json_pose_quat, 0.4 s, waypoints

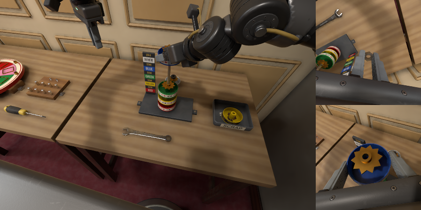R 570 95 295, 60 56 -57, 70 -72 2, 83. L 538 344 317, 0 0 -100, 59 80 0, 16. Base. Head 15 50. Camera 125 20 567, 62 16 -77, 26 -97 0
{"right": {"position": [0.570, 0.095, 0.295], "rotation": [0.163, -0.820, -0.338, -0.431], "gripper": 0.083}, "left": {"position": [0.538, 0.344, 0.317], "rotation": [0.001, -0.313, -0.950, -0.002], "gripper": 0.016}, "base": [0.000, 0.000, 0.000], "head": [0.261, 0.876]}

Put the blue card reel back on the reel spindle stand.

{"right": {"position": [0.570, 0.095, 0.285], "rotation": [0.160, -0.820, -0.339, -0.432], "gripper": 0.080}, "left": {"gripper": 0.000}}
